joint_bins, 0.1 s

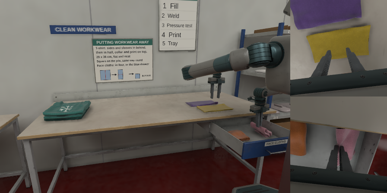R joints 53 27 -101 126 48 -94 103, 334 -101 725, 0 -11 -99, 0 -99 11, 7. L joints 71 32 -78 105 75 -96 71, 574 131 907, -1 1 -100, 0 -100 -1, 49. Torso joints 744. Base. Camera -725 997 1285, 95 -19 -24, -20 -98 -2

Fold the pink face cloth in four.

130 116 123 117 134 120 133 11 128 128 128 128 128 128 128 97 127 128 128 128
